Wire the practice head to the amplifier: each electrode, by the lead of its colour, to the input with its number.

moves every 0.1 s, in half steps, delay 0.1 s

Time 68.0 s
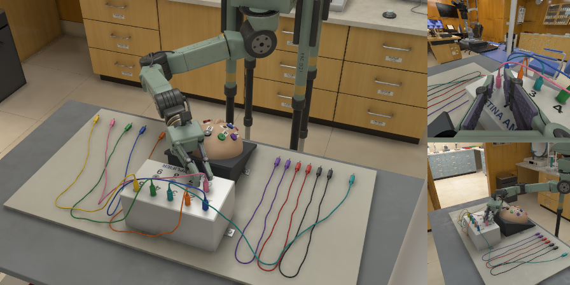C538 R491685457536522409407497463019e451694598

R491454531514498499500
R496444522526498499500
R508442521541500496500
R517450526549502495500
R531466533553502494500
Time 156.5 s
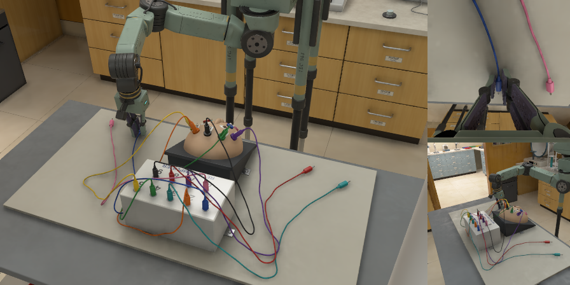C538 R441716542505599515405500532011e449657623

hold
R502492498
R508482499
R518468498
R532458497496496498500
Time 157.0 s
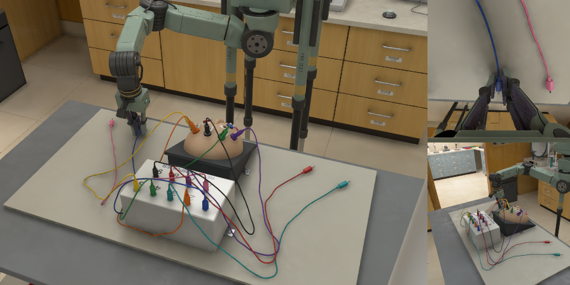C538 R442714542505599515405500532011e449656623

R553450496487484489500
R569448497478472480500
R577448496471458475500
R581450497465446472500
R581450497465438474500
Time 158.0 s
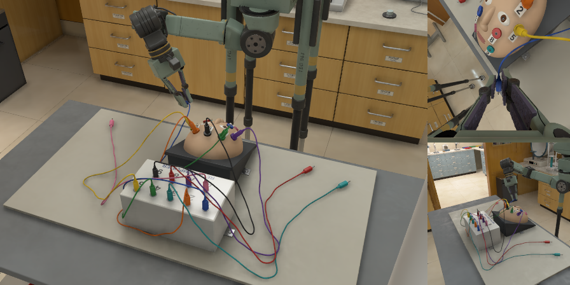C538 R480685538541590483422524442011e448668631

R576464466454436483500
R574472464452440483500
R574476462447442484500
R570482463445448486500
R566486463445456486500
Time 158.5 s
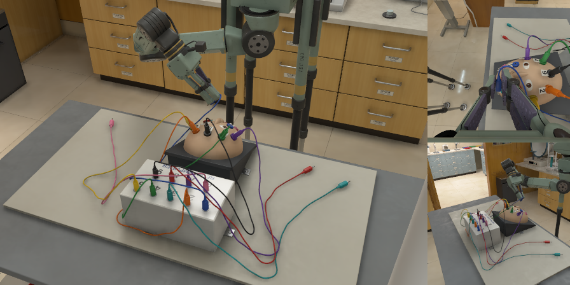C538 R500677529564573476470495405011e447684617

R560492462451466487500
R552500461465476492500
R540508464480486496500
R523516470490494497500
R508522479
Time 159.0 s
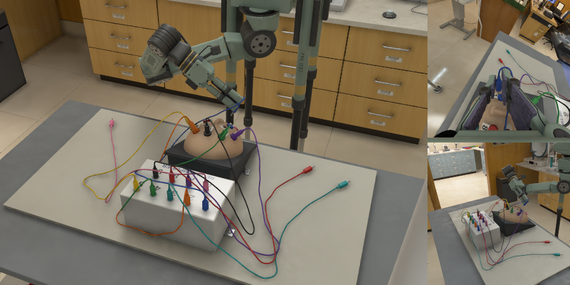C538 R514676519576559472492465407011e451699604

R497518488
R495514493
hold
hold
hold
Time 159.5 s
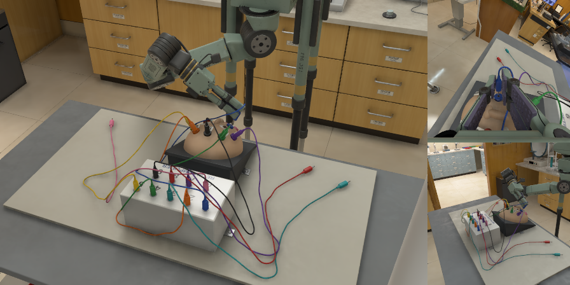C538 R514680516576558471492464407011e452702603

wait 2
R498502500498498502500
R496506498
R492510495
R490514495
R494510497
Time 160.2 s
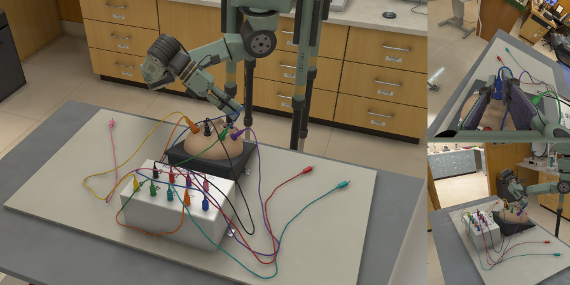C538 R513681516576558471493463407011e452702603

hold
hold
R494510497
R490516495502500502500
R489520493502502504500
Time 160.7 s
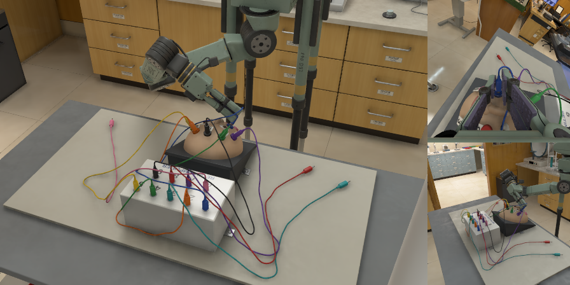C538 R512683516576558471493463407011e452703603

R487522491
R487522491
R491516493502502504500
hold
hold
R496508498502502502510
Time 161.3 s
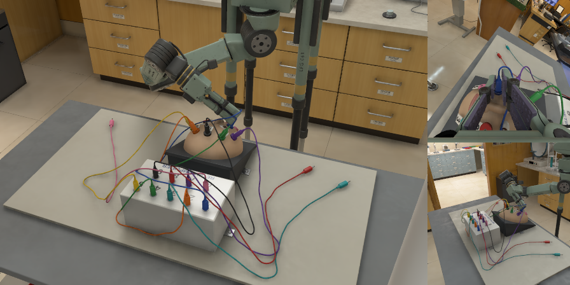C538 R511684515576558471493463407011e452704603

R500500500500500500507
hold
hold
hold
R500498500
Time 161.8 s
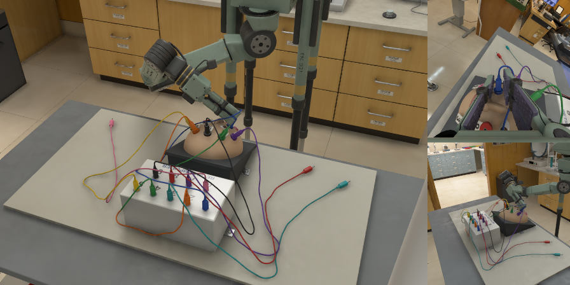C538 R511684515576558471493463408018e452704603

R494494503
R487486507
R479472512
R476458516504504500500
R486442515517514506500
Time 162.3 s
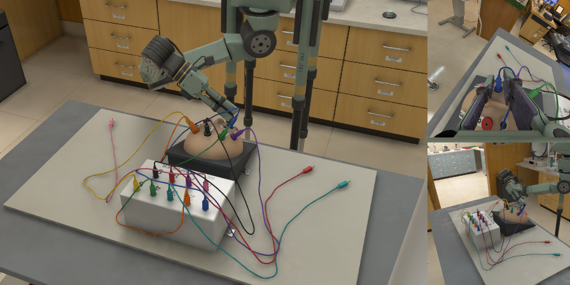C538 R508681517576558471493463407018e452702604

R501432508529524509500
R516438500539534512500
R527454489545542513500
R543470478551550511500
R555484472553558510500
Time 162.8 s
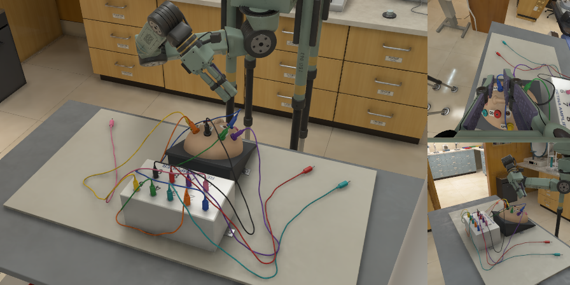C538 R510666518563572472472488405018e448677602

R560504466551562509500
R562520464551566509500
R562536464551570507500
R560548468548574505500e542436450
R559556470546576503500e535482433
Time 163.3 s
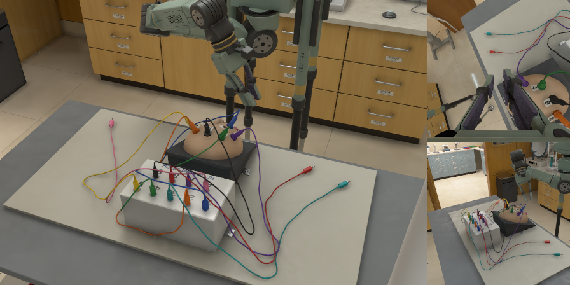C538 R526668509542589483424525440018e457647591

R565560471544580503500e536498423
R567562471542580504500e540504422
R567562473540582506500e545514418
R567564473539582508500e550508423
R563562475537580512500e556508426
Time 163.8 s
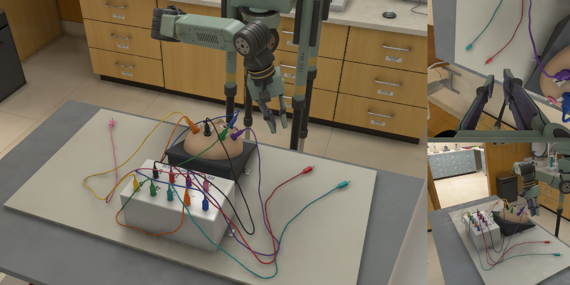C538 R543684501530595495406530518018e468646571

R561558476533578516500e562502430
R559560478531574515500
R544558483523558514500
R529558489515540512500
R513548495508520505500
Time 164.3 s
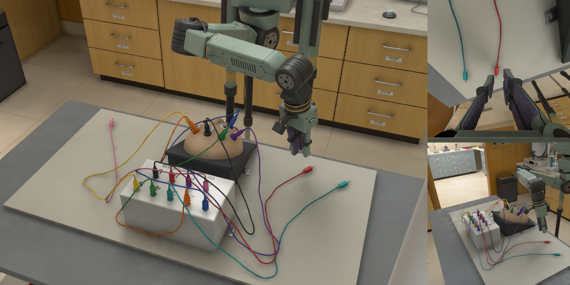C538 R559701495518598508438504579018e484646553

R504540498504508502500
R502526500
R500518500
hold
hold
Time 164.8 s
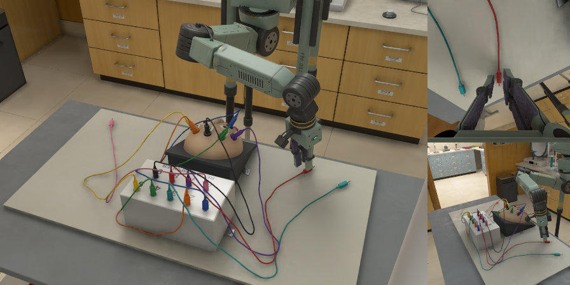C538 R561710494516598511446499584018e486648550

hold
hold
hold
R502508500500496500500
R504516502500494500500
R502522502
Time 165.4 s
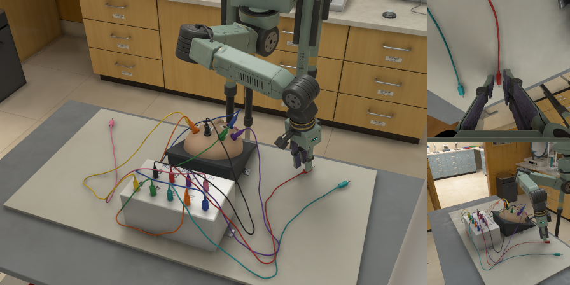C538 R561711494515598511445500583018e486649550

R500522500500498500500
R500518500
R500514500
hold
hold
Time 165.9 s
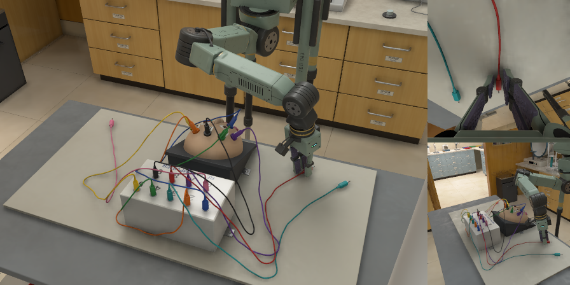C538 R561716494515598511444500583018e486651550

R500502500500500500482
hold
hold
hold
R500502500
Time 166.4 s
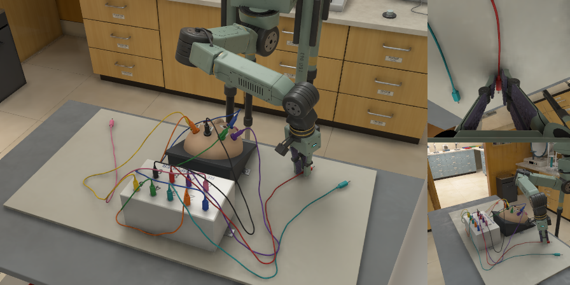C538 R561716494515598511444499583012e486651550

hold
hold
hold
R500492500
R500480500
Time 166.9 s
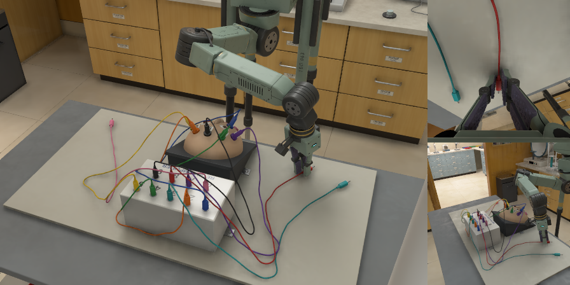C538 R561716494515598511444500583011e486651550

R500462500498500498500
R498444502496498498500
R489424509487492495500e475486526
R480410518475484491500e449500543
R463406530461476488500e426498571
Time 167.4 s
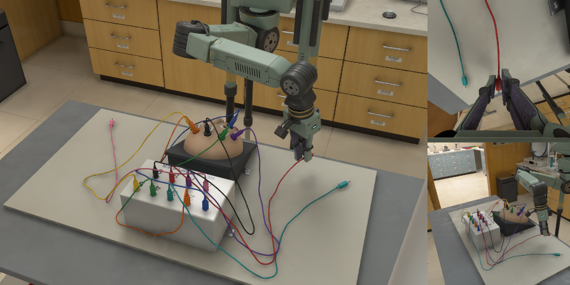C538 R559701495518598504440508580011e484647553

R450410539451470487500
R437414546447466488500
R424420550447462490500
R414428553446462494500
R408434555444466496500e428590627
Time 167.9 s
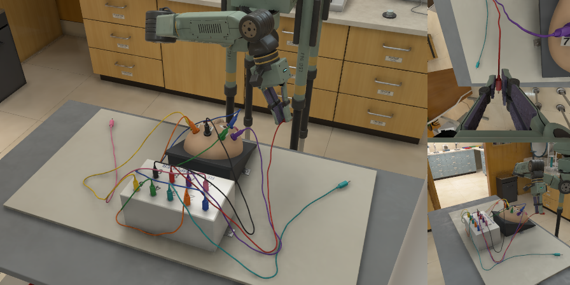C538 R543678507532589466423545546011e460650581

R404440556440470500500
R404448554439472504500
R408456551439478508500
R415464547439482510500
R419472542438486512500
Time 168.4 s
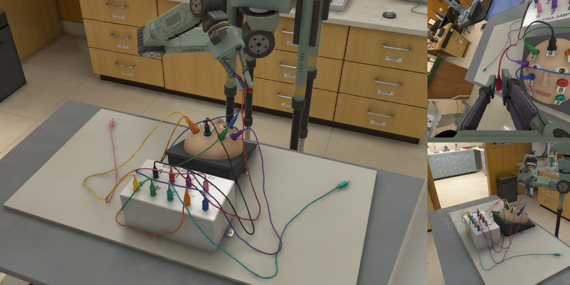C538 R518663522541561432415553496011e447678615

R421478540436490511500
R428486535438494512500
R434494531439496510500
R439504528439500510500
R443516526439502510500
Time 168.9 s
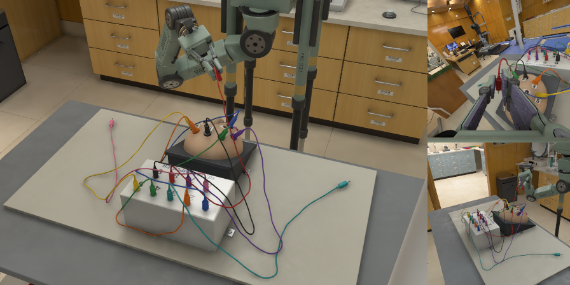C538 R498658532542518411412531465011e458719633

R456530517443504508500
R467542511445506506500
R478554500447506504500
R489564491451506505500
R498566482459506504500
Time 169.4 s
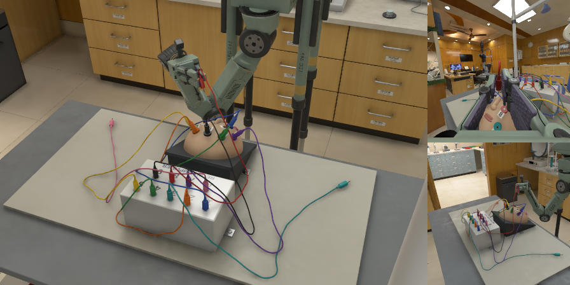C538 R488669536538473411409505459011e497758626

R507560475474506501500
R509550473484504500500
R509536477
R506526485500500502500
R503518490
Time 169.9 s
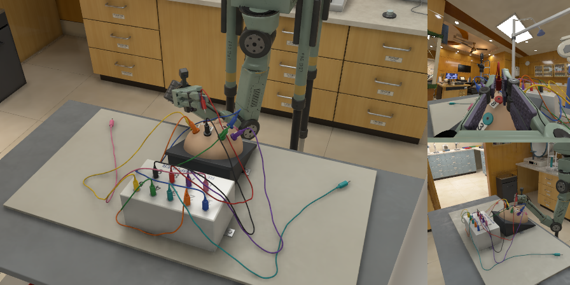C538 R490682530535457417407497463011e527767615

R503508494
hold
R500500500
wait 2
R500502498
R500506496498500500500
R501512492
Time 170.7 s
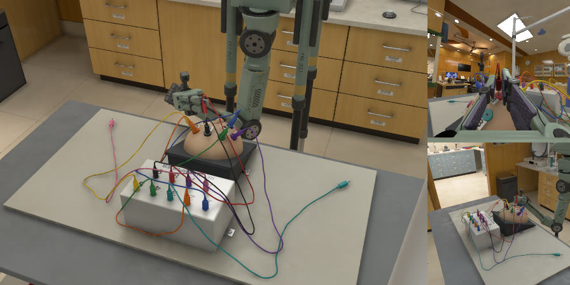C538 R490684529535458417407496463011e529768615

R503514490
R503510492
hold
hold
R503508492504500502500
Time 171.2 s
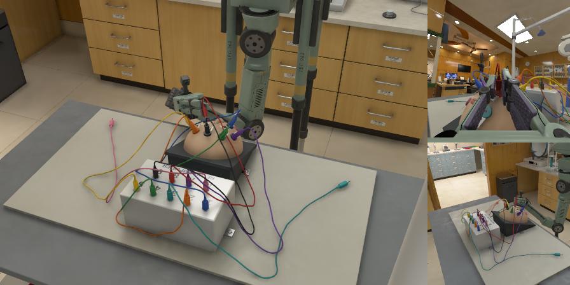C538 R490686527535456417407496463011e532768614

R505514488
R505516487504500502500
R506520483506498503500
R506520483
hold
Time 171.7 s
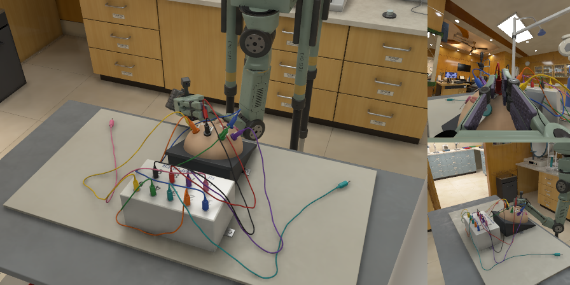C538 R491688526535457417407495463011e532768614

hold
R503506494504500500510
R500500500500500500507
R500498502
hold
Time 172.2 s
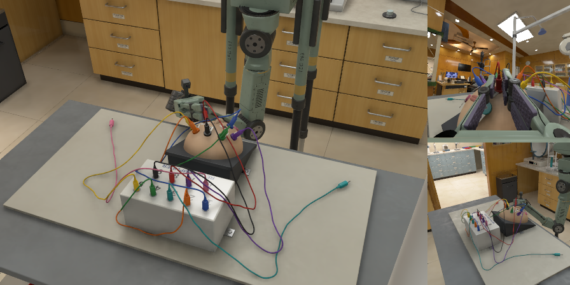C538 R491688526535456417407495463016e533768614

hold
R498502500
R495504508
R492506517
R489506529
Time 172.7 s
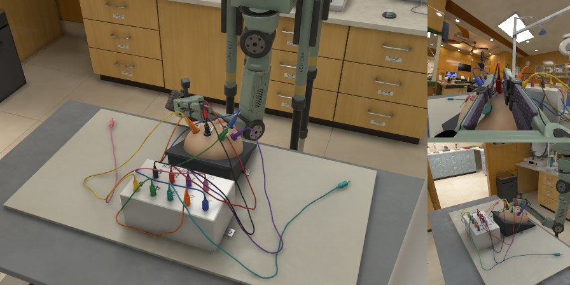C538 R491688527536457417407495463018e532768614

R484502537502500500500
R484486535506500503500
R489470527513498505500
R488452519529496507500
R486444515543494511500
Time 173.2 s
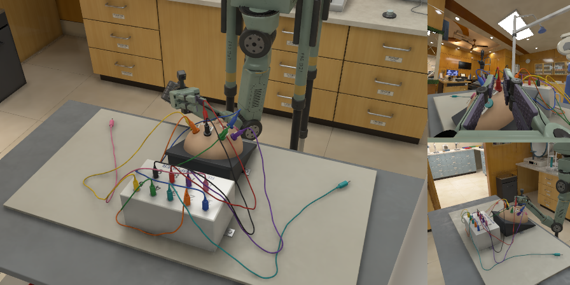C538 R487686535536462415407496462018e528767616

R481448512547496511500
R473456511549498511500
R463472510551498511500
R451484511553500510500
R444496514553502508500
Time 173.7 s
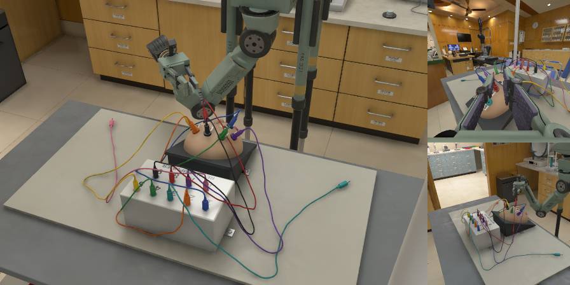C538 R481674538541506409409504459018e482748631

R442506514553504508500
R436518513555504508500
R430528513557506508500
R426538512557508508500
R424546512555510508500e462400516
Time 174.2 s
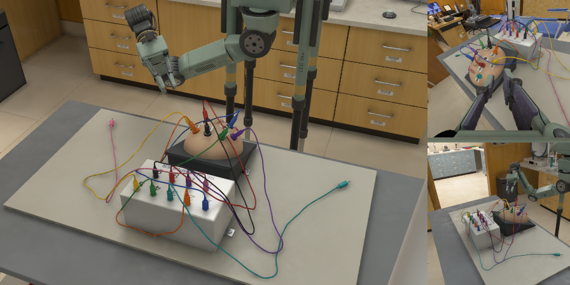C538 R464677542537553424407518467018e459718638

R418552513555510510500e469382531
R416554515555510512500e476368534
R414554515555508514500e482352520
R420550514552506518500e490354499
R428544512550502521500e496366477
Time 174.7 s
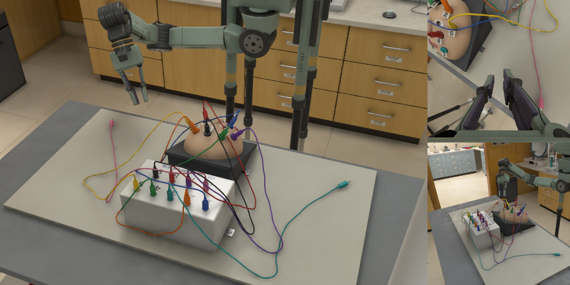C538 R442690546526587459404522486018e451685644

R434538513550500523500e502376460
R440536512550500525500e506394444
R445536510547498527500e503430432
R453536509536498522500e500470446
R459538508525498515500
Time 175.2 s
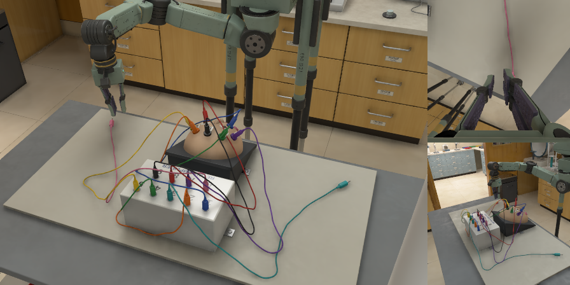C538 R424701550507600503400507494018e451655632

R471538507513498509500
R483534504506498505500
R492526501
R498516500
R500508500
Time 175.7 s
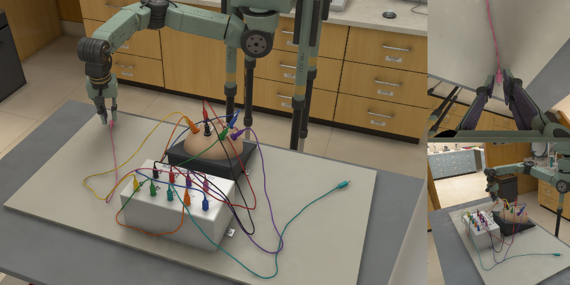C538 R417709552499599516400500493018e450656626

hold
hold
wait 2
R500508500
R500516502
R500522502
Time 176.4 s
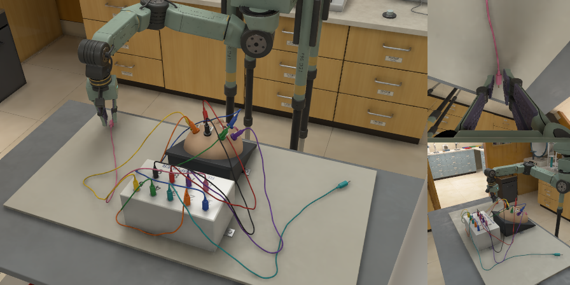C538 R417711552499599515400500493018e450657626

R500522500
R500518500
R500514500
hold
hold
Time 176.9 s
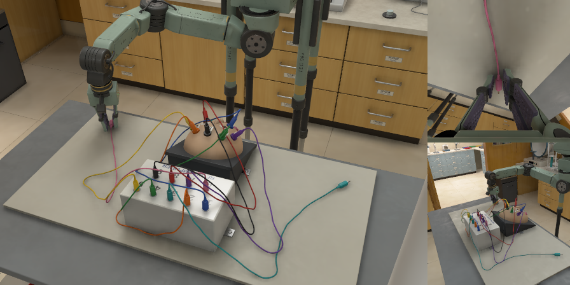C538 R417716552499599515400500493018e449659627

hold
R500504500500500500482
hold
hold
hold
hold
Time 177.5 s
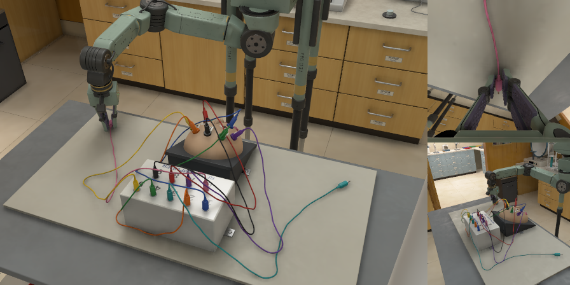C538 R417716552499599515400500493013e449659627

hold
hold
hold
R504494498
R510484497
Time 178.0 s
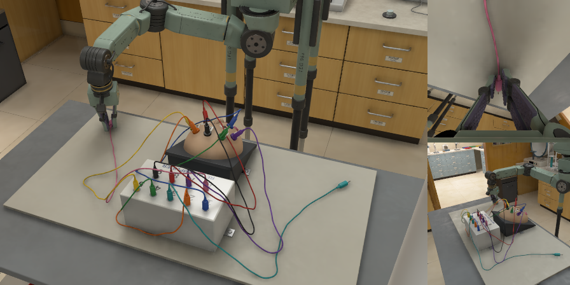C538 R417716552498599515400500493012e449659627

R523470496
R539460496
R563454495496496496500
R583452493493490491500
R601454493486478484500
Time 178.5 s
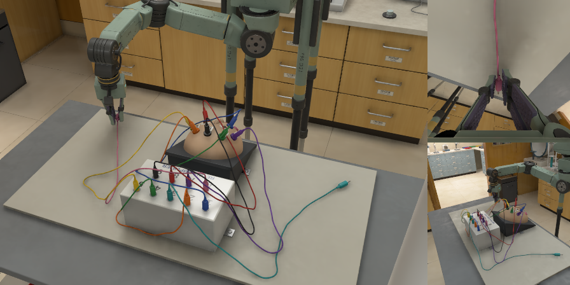C538 R426708551499599514400501492012e450655629

R615454492478466480500
R621456493472454477500
R621462493470448479500
R624464491468442480500
R624466491466438482500
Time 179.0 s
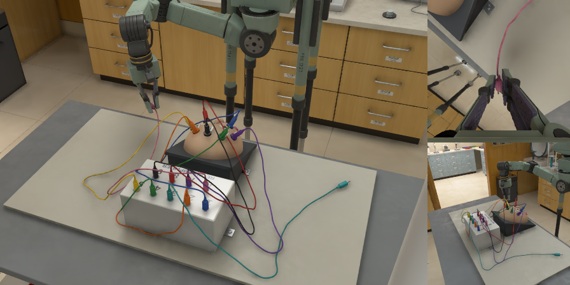C538 R456696549512599496410510458012e451657639

R624470489463434484500
R624474485461430486500
R621478479461428488500
R622480473459428488500
R616480468457430489500
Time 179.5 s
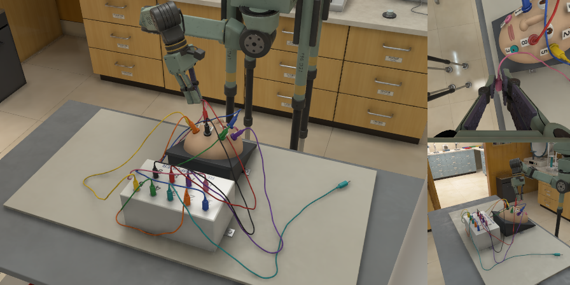C538 R488688545532592477452495413012e449671638

R610482465457434491500
R596486468461444492500
R586488469465452492500
R571490473471464493500
R559494476478476496500
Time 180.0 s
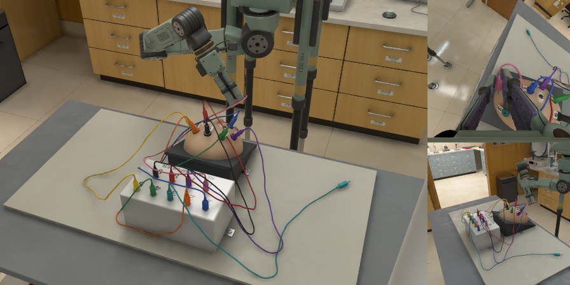C538 R516684536554579470503463407012e447686620

R545500477484484496500
R526508479490492499500
R502518478494496499500
R484522480496496500500
R476524481
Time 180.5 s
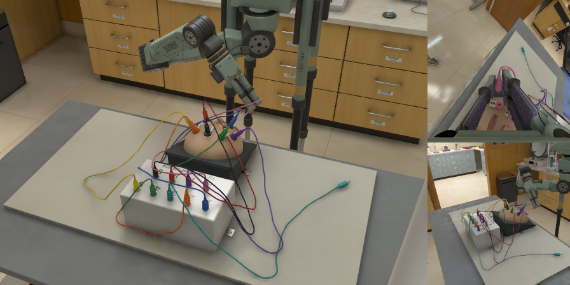C538 R526685530559574468515451414012e448692612

R477520486
R481514488
R487510493
R492506495
hold
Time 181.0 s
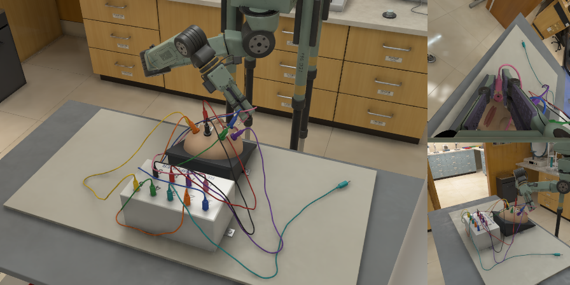C538 R520690526560573468516450415012e449696612

hold
hold
hold
R500502500498498500500
R496502498498496500500
R490506495
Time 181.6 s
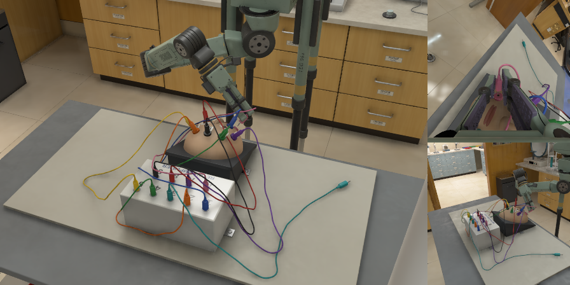C538 R520690526560573468516449415012e449696612

R489510493
R492508495
hold
hold
R492506495500502502500
R489510493500502504500
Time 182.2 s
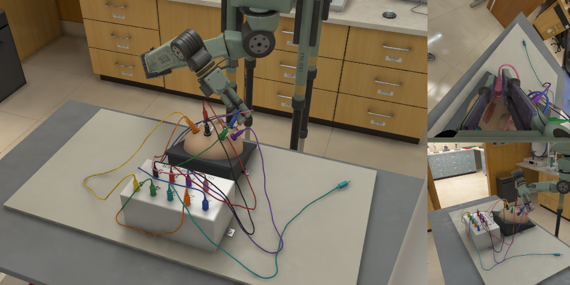C538 R518691525561573468517449416012e449698612

R485512490
R481514488500504504500
R483514488
hold
hold
